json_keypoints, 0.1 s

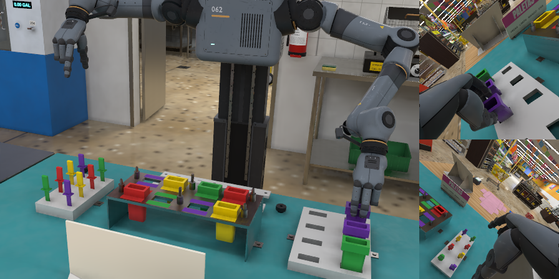R 463 -392 370, 0 0 -100, 100 0 0, 71, tips 17 -13 122, 29 105 124, 6 44 75, -13 40 67. L 529 406 105, 0 0 -100, -100 7 1, 27, tips 16 -26 123, 26 -69 124, 6 -70 124, -13 -40 62. Base. Camera 1538 260 622, -91 -22 -35, -25 97 4
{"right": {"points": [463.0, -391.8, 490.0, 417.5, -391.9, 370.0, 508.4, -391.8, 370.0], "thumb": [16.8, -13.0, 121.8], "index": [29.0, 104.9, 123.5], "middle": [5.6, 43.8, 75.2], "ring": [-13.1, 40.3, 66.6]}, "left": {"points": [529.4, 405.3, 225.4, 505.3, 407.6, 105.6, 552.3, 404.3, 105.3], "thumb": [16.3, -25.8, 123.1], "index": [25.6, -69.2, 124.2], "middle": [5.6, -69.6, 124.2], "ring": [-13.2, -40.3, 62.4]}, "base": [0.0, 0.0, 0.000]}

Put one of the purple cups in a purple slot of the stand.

{"right": {"points": [462.6, -392.3, 490.0, 417.2, -392.3, 370.0, 508.1, -392.2, 370.0], "thumb": [16.8, -12.7, 121.9], "index": [29.1, 105.0, 123.5], "middle": [5.6, 43.6, 75.7], "ring": [-13.0, 40.3, 66.4]}, "left": {"points": [529.6, 400.9, 259.3, 512.8, 402.6, 139.4, 545.1, 400.3, 139.2], "thumb": [17.7, -39.6, 119.6], "index": [24.6, -60.5, 122.4], "middle": [5.6, -61.9, 121.4], "ring": [-13.2, -40.3, 59.3]}}
